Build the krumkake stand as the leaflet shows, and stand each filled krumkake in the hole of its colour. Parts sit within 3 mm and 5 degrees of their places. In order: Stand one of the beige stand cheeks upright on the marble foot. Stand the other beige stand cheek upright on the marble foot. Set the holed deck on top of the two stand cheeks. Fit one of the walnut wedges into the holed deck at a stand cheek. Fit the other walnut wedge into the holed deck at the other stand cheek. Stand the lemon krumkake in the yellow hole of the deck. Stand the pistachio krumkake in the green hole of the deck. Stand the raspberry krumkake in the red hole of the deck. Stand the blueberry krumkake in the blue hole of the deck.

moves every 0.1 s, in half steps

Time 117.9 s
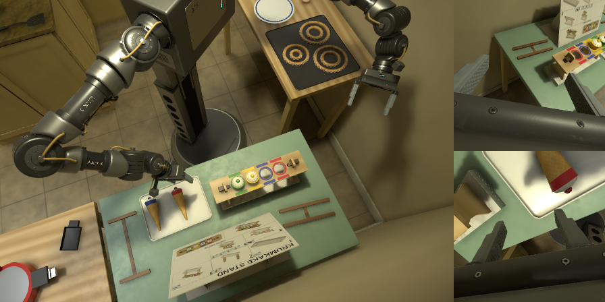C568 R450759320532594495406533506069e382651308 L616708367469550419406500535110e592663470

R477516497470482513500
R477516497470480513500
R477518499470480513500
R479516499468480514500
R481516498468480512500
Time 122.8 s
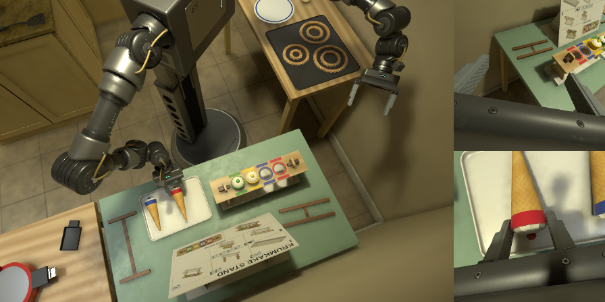C568 R441776313519587454407501464047e395672304 L616708367469550419406500535110e592663469

R526454490512508499500
R527458485514508499500
R529458483516508498500
R534454479520512497500
R539448476522514497500
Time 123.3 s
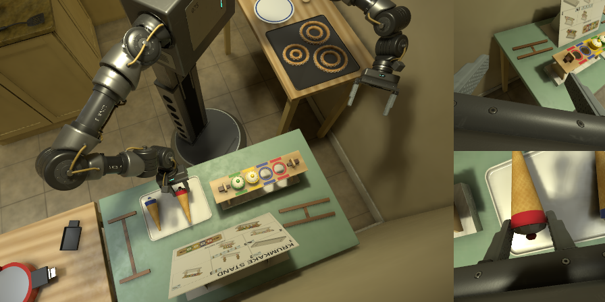C568 R449764310518592465404508472047e392659303 L616708367469550419406500535110e592663470

R545444473524516498500
R555436470528518497500
R567428469532520496500
R577426477534520496500
R584432488532520496500
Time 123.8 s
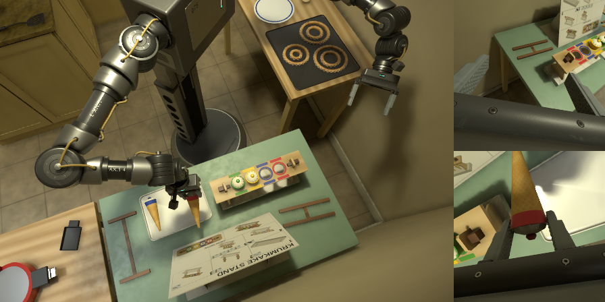C568 R464747303518598487402517491047e397656301 L616708367469550419406500535110e592663470

R593438502532520496500e564500474
R599446511532520494500e570494475
R605448516534520494500e577496477
R605448518534520494500e576500482
R604448520532520494500e578498483
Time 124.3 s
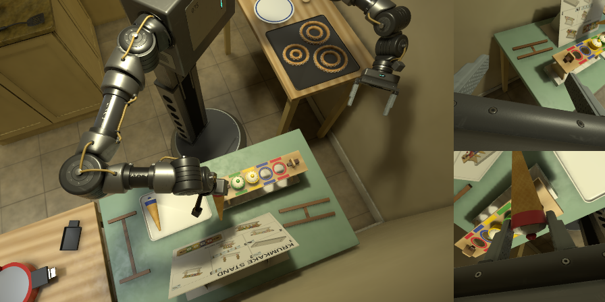C568 R490732305522597513403520515047e415655295 L616708367469550419406500535110e592663470

R603448518532518494500
R603448518532518494500
R604450522534520494500
R598462530534520494500
R592474539534520494500
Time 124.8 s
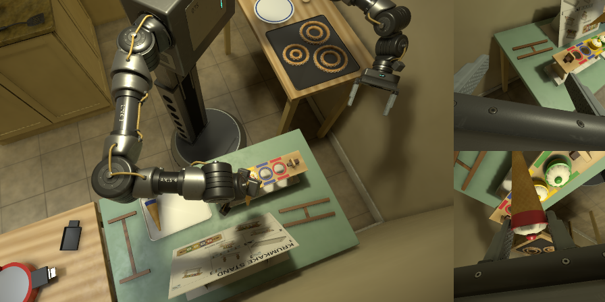C568 R516720311531588536409517537047e434655293 L616708367469550419406500535110e592663470

R584490550534522494500
R578502557532522494500
R575506562533520492500
R573506563533520492500
R569506557531520492500
